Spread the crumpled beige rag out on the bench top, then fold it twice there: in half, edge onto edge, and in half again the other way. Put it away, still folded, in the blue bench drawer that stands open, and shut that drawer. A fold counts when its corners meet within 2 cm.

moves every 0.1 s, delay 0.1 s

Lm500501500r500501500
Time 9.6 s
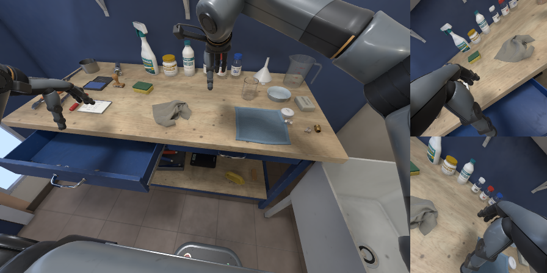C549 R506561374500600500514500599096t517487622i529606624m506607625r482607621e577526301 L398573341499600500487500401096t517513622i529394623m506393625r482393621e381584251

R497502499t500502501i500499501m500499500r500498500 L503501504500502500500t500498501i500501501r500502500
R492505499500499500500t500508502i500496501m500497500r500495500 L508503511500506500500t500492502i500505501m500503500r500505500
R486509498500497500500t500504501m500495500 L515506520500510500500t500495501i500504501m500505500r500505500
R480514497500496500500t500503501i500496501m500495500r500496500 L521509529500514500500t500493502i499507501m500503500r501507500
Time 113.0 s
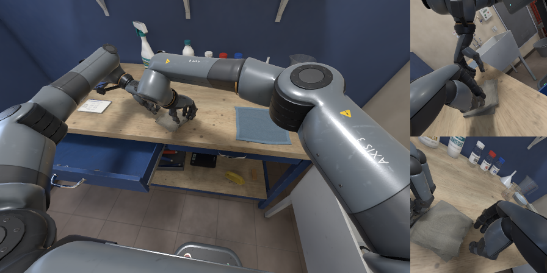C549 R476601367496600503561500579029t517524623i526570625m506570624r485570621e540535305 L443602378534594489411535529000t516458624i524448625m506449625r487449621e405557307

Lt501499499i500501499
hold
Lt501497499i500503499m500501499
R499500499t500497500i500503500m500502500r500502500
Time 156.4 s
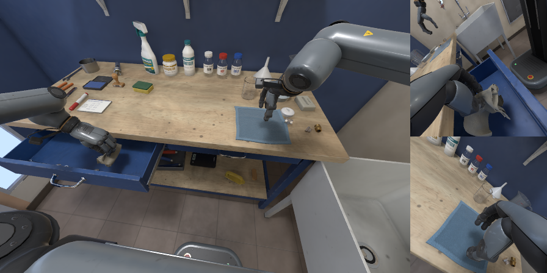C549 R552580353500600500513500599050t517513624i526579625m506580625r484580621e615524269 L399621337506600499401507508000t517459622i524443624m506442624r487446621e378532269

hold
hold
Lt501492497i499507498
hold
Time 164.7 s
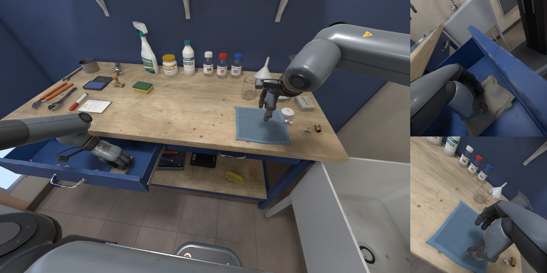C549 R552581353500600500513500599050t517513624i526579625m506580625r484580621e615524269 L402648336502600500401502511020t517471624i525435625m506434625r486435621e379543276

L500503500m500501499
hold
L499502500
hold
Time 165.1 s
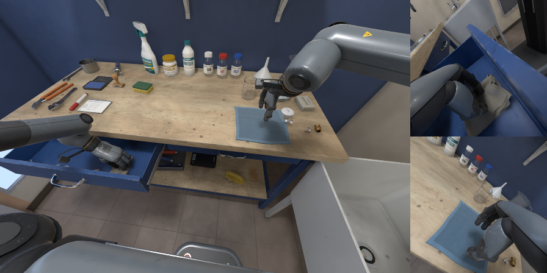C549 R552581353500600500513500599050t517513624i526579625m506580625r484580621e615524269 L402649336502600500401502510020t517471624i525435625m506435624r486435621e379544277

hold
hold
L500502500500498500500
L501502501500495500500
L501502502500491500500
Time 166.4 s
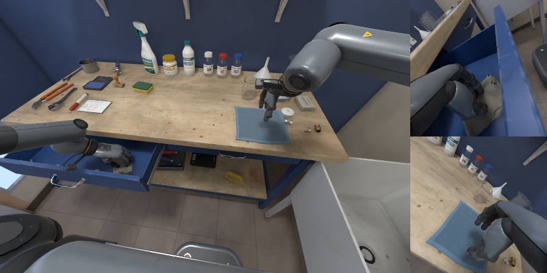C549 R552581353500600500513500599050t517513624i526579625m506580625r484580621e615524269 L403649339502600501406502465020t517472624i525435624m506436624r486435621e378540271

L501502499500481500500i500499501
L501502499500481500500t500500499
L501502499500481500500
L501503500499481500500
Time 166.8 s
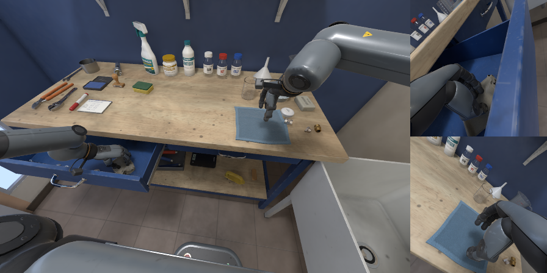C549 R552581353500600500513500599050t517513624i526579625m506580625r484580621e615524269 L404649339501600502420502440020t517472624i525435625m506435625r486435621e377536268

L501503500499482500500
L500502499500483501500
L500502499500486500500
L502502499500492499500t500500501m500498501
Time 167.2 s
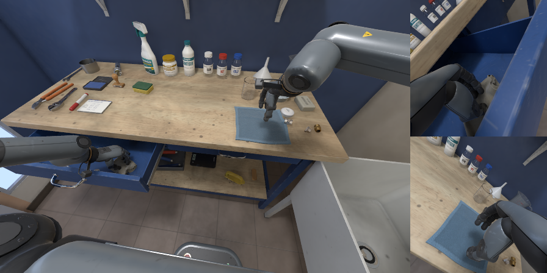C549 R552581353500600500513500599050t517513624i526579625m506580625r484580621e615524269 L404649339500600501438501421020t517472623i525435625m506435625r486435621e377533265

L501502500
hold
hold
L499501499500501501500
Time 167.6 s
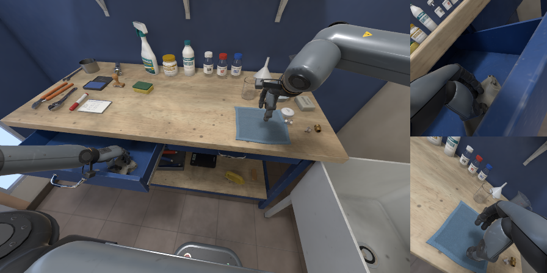C549 R552581353500600500513500599050t517513624i526579625m506580625r484580621e615524269 L404649339501600502444502417020t517472624i525435625m506435625r486435621e377533265

L496497498500503501500m500498500r500499500
L497491498499507500500
L498488498499510499500t500502500i500498500m500497500r500498500
L498488498500514499500m500499500r500498500
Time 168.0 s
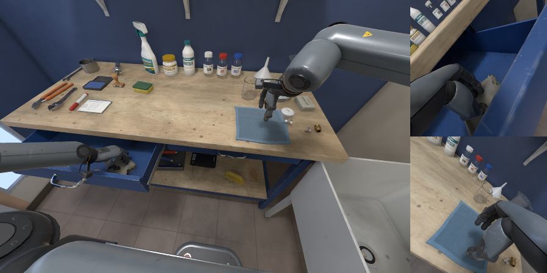C549 R552581353500600500513500599050t517513624i526579625m506580625r484580621e615524269 L403647338500600501440501420022t517472624i525434625m506433625r486434621e377532264

L495491498500517500500t500503500m500499500r500498500
L494495498500519500500t500503500i500498500m500499500r500497500
L494498499500519500500
L494499499500519500500t500504500i500496500m500497500r500496500
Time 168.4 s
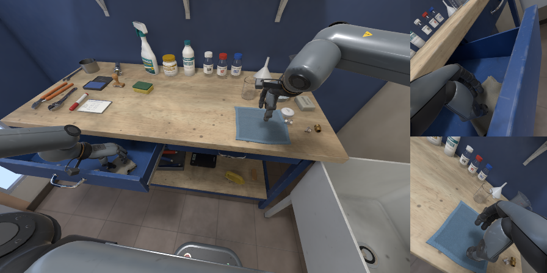C549 R552581353500600500513500599050t517513624i526579625m506580625r484580621e615524269 L402643337501600501423502437026t517474624i525432625m506432625r486432621e377532264

L494500499499519500500t500502500i500498500m500498500r500498500
L495500500499518500500t500503500i500497500m500497500r500497500
L495501500500518500500r500499500
L495501500500518499500t500503500i500497500m500497500r500498500
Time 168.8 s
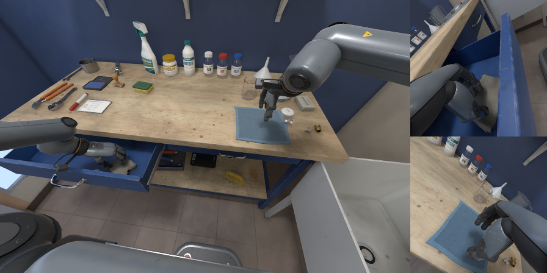C549 R552581353500600500513500599050t517513624i526579625m506580625r484580621e615524269 L399643337502600501408502461032t517477624i526429625m506429625r485429621e377535268

L495501500500518499500t500502500i500499500m500499500
L495502500500518500500t500502500i500498500m500498500r500498500
L496503500500518500500t500502500r500498500
L496502500500518500500
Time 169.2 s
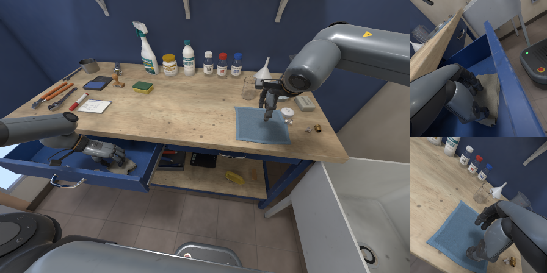C549 R552581353500600500513500599050t517513624i526579625m506580625r484580621e615524269 L397644337503600501401503487037t517480624i526427625m506427625r485427621e378539272

L496502500500516500500i500499500m500499500
L497501501500511500500
L499501501500507500500
hold
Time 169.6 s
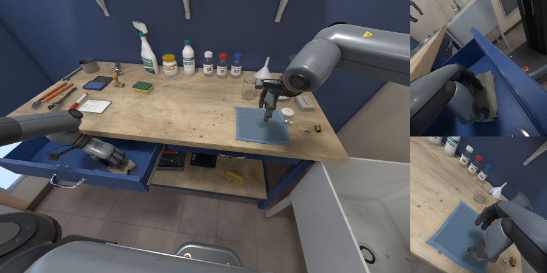C549 R552581353500600500513500599050t517513624i526579625m506580625r484580621e615524269 L396644337503600500401503510039t516481624i526425625m506425625r485425621e379543276

L500500500500501500500
hold
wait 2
L499503501
L499507501
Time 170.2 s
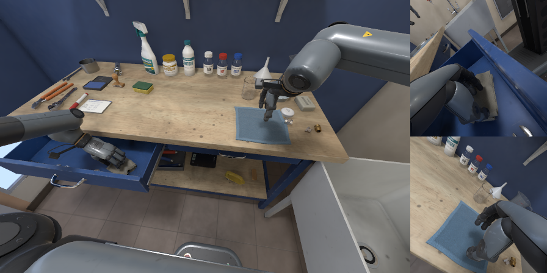C549 R552581353500600500513500599050t517513624i526579625m506580625r484580621e615524269 L396645337503600500401503514040t516481624i526425625m506425625r485425621e380543277

L499508502
L499508502
L499508501
L500508500
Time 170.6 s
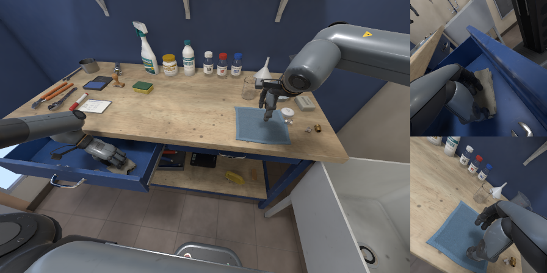C549 R552581353500600500513500599050t517513624i526579625m506580625r484580621e615524269 L395648338504600500401504513040t517481624i526425625m506425625r485425621e380546279

L500506500
L499505499
hold
Lt500499500i500502500r500503500
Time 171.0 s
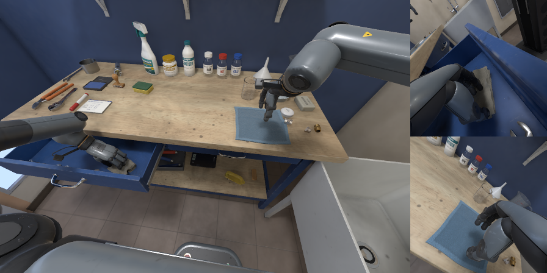C549 R552581353500600500513500599050t517513624i526579625m506580625r484580621e615524270 L395649338504600500401503513040t517481624i526425625m506425625r485425621e380547280

L499504500t501494499i500504499m500502499r501507500
Lt501489498i499507498m500503499
Lt501486497i499508498m500504499
Lm500503500
L499503499t500493499i500505500m500503500r500502500
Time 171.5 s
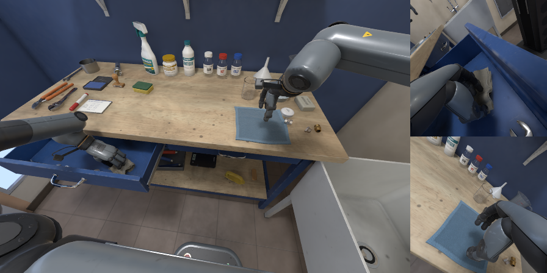C549 R552581353500600500513500599050t517513624i526579625m506580625r484580621e615524269 L395649338504600500401504513027t517473622i526431624m506428623r485431621e380547279

L498503499t500496500r500502500
L498504499499500501500t500496500i500504500m500503501r500503500
L498504500t500496499i500504499m500503500r500503500
Lt500496499i500504499m500503500r500504500
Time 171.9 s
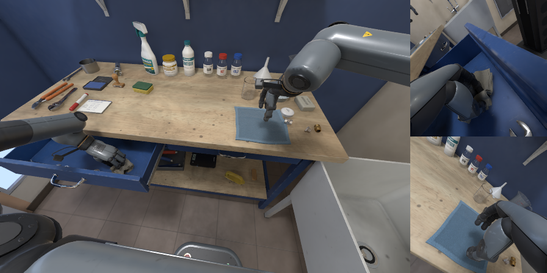C549 R552581353500600500513500599050t517513624i526579625m506580625r484580621e615524270 L395650338504600500401504513016t517466621i525435624m506431623r486433621e380547280

Li500504499m500503500
Li500503500
L498504499t500498500m500502501r500502500
Lt501497500i500502500
Li500503500m500502501r500502500
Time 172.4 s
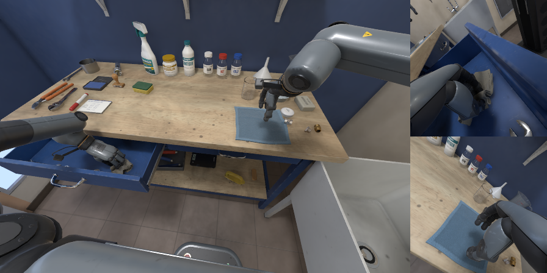C549 R552581353500600500513500599050t517513624i526579625m506580625r484580621e615524270 L394650338504600500401504514009t517463621i525439623m506435623r486438621e380548280

L497505500t501497499r500502500
Lt500496499i500504499m500502500r500503500
Lm500502500
L498504499i500504499
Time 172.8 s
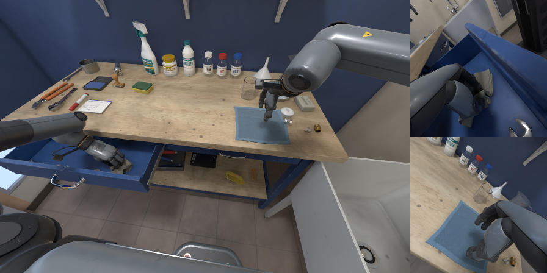C549 R552581353500600500513500599050t517513624i526579625m506580625r484580621e615524270 L394650339504600500401504514006t518461621i525440623m506437623r486440621e380548280

L498504499r500501500
hold
Lt501496499i500504499m500501500r500501500
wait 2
Lm500502501r500501500
L499500499
L500490499
L502478499t501495499i500505499r500501500
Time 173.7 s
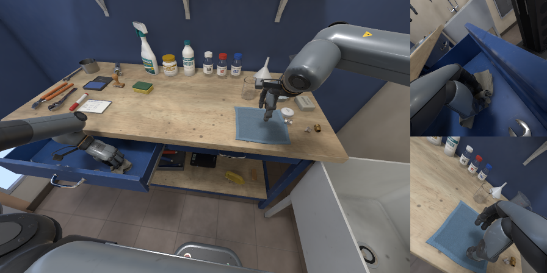C549 R552581353500600500513500599050t517513624i526579625m506580625r484580621e615524269 L394649338503600499401503513004t517460621i525441623m506439623r486442621e380547279

L504467498
L505461498500500499500m500501499r500501500
L507457498500499497500t501495499i500505499m500502500r500501500
L508455498499499496500t501494498r500501500
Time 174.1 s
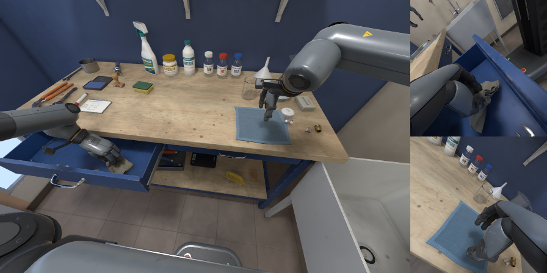C549 R552581353500600500513500599050t517513624i526579625m506580625r484580621e615524269 L396637337503600500401503514003t517460621i525441624m506440624r487443621e379540274

L509454498499499496500i500506498r500501500
L509453499499498496500t501493498m500502499r500502500
L509454498499498495500
L508460498499499496500m500502499
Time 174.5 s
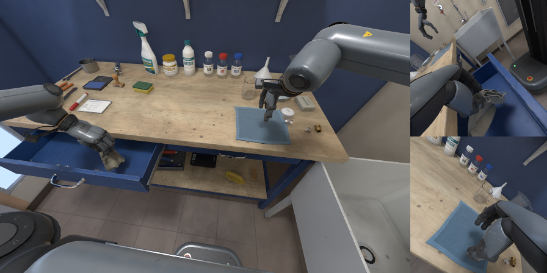C549 R552581353500600500513500599050t517513624i526579625m506580625r484580621e615524269 L400617337509600499401509511002t517460622i525442624m506441624r487444621e378531267

L506471499500500497500i499507498
L504483500500500498500
L502493500
hold
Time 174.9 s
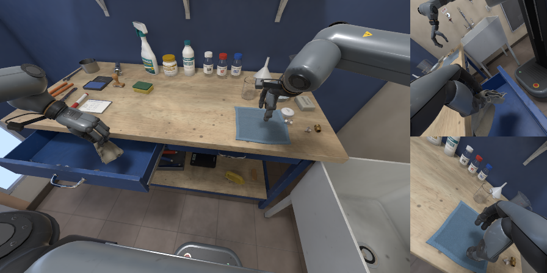C549 R552581353500600500513500599050t517513624i526579625m506580625r484580621e615524269 L403603336513599499401513511002t517460622i525442624m506441624r487446621e378527263

Lm500502500
L500500500
Lr500501500
Lt501492498m500503499
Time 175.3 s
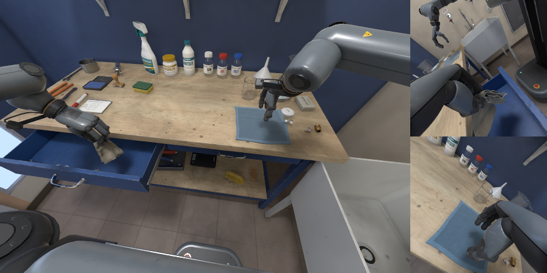C549 R552581353500600500513500599050t517513624i526579625m506580625r484580621e615524269 L403603336513599499401513510002t517460622i525442624m506442624r487446621e378527263

hold
hold
Li499508498r500501500
Lt501491497m500503499
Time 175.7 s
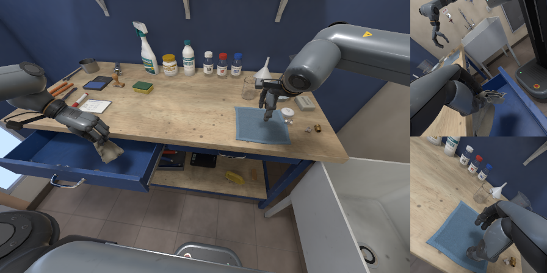C549 R552581353500600500513500599050t517513624i526579625m506580625r484580621e615524269 L403603336513599499401513510002t517460622i525441624m506442624r487447621e378527263

hold
Li499509497r500501500
Lm500503499
hold
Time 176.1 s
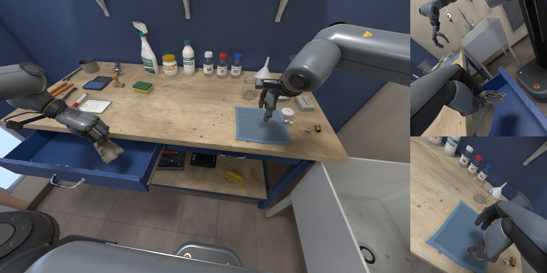C549 R552581353500600500513500599050t517513624i526579625m506580625r484580621e615524269 L403603336513599499401513510001t517460622i524442625m506442624r487447621e378527263

hold
hold
hold
hold
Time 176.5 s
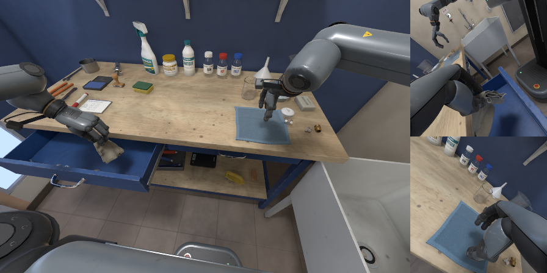C549 R552581353500600500513500599050t517513624i526579625m506580625r484580621e615524269 L403603336513599499401513510001t517460623i524442625m506443624r487448621e378527263

hold
hold
hold
hold
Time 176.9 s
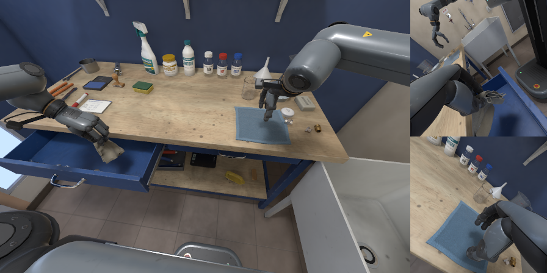C549 R552581353500600500513500599050t517513624i526579625m506580625r484580621e615524269 L403603336513599499401513510001t517460623i524442625m506443624r487448621e378527263

hold
hold
L504499500500495501500
L508498499500491503500
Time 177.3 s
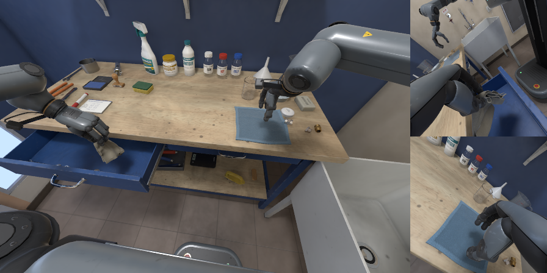C549 R552581353500600500513500599050t517513624i526579625m506580625r484580621e615524269 L403603336513599499401513510001t517460623i524442625m506443624r487448621e378527263

L512497498500487505500
L515496498500484507500
L516496498499483507500
L516496499499483507500
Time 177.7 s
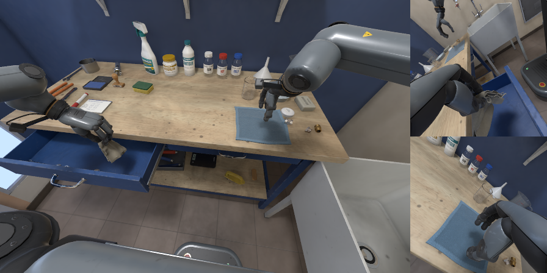C549 R552581353500600500513500599050t517513624i526579625m506580625r484580621e615524269 L407602336506600500401506492001t517460623i524442625m506443624r487448621e379523257

L515498500499483507500m500503499
L515499500498482506500
L514499500498482506500
L512500501498483506500
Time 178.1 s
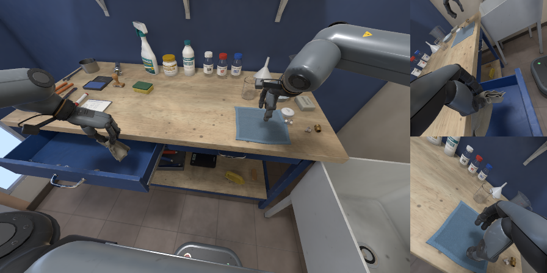C549 R552581353500600500513500599050t517513624i526579625m506580625r484580621e615524269 L414601336496600498406495466001t516460623i524442625m506443624r487448621e380518252

L511502502497483506500e500500497
L509503502496482506500
L508504503496482506500t502490496
L508506503496483506500
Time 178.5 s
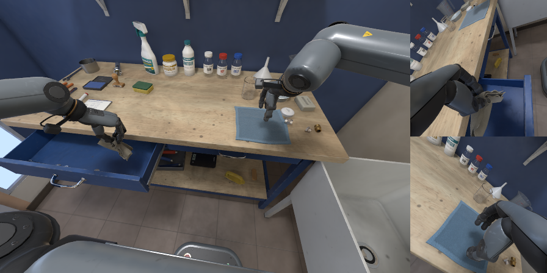C549 R552581353500600500513500599050t517513624i526579625m506580625r484580621e615524269 L418602336488599491419485444001t516460623i524443625m506443624r487448621e380517250

L508507504495483505500
L507507507495482504500
L507507513495483504500
L507507519496486504500
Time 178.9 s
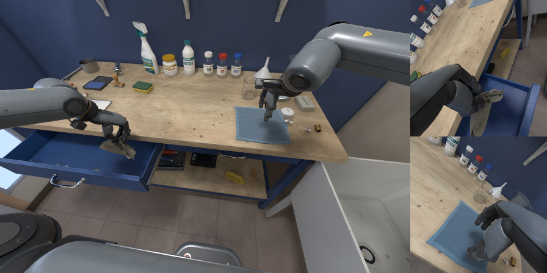C549 R552581353500600500513500599050t517513624i526579625m506580625r484580621e615524269 L421604338484597480437474426001t516461622i524443625m506443624r487448621e379520254

L507505526497492502500
L507504531499497501500
L508502533
L509502533
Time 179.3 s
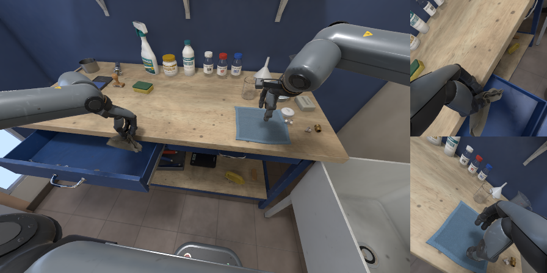C549 R552581353500600500513500599050t517513624i526579625m506580625r484580621e615524269 L424607348484595473449469420001t515461622i524443625m506443624r487448621e378530266

L510502533
L512501534
L515501534501501500500
L517501532501502500500
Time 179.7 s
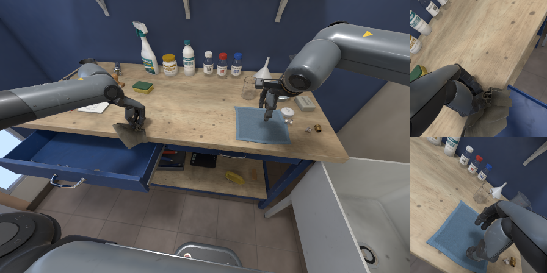C549 R552581353500600500513500599050t517513624i526579625m506580625r484580621e615524269 L428608363484595473449469420001t515461622i524443625m506443624r487448621e381540279

L521501529500503501500
L525500526500503501500
L528500523501504500500e520509526
L530500520502505500500
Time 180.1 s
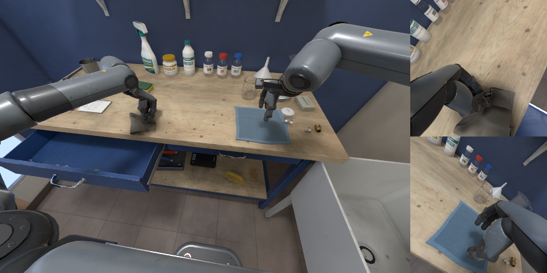C549 R552581353500600500513500599050t517513624i526579625m506580625r484580621e615524269 L437608376482595473446468422001t515461622i524443625m506443624r487448621e389548293

L532500517502506499500
L533501514503506498500
L534501511504507497500
L534500509504507497500
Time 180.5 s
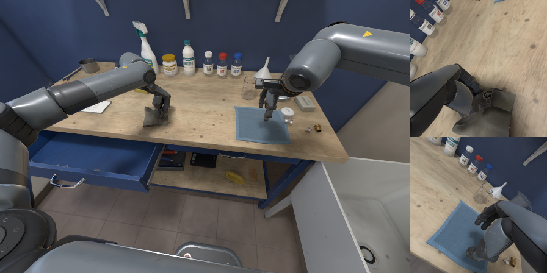C549 R552581353500600500513500599050t517513624i526579625m506580625r484580621e615524269 L450609384482596477440471426001t516461622i524443625m506443624r487448621e397552302

L529500506503506498500
L523500504502504498500
L513500503502502498500
hold
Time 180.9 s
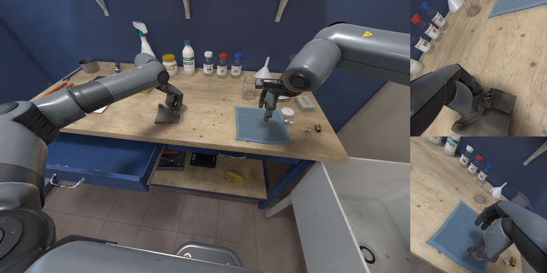C549 R552581353500600500513500599050t517513624i526579625m506580625r484580621e615524269 L463609387484597483432476430001t516461622i524443625m506443624r487448621e403555306

hold
hold
hold
Lt502490497
